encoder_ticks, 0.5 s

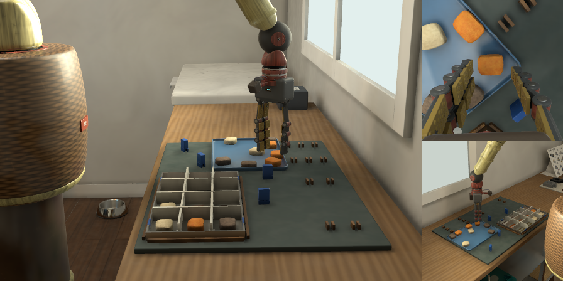R joints -8 47 34 67 0 32 -43, 675 93 74, 0 0 -100, 78 -63 0, 52. Torso joints 423. Camera 583 -1283 487, -5 96 -28, 100 5 -2
1954,2577,2439,2809,2044,2411,1561,52,423

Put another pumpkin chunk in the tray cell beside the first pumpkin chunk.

1951,2614,2441,2787,2045,2394,1560,37,423
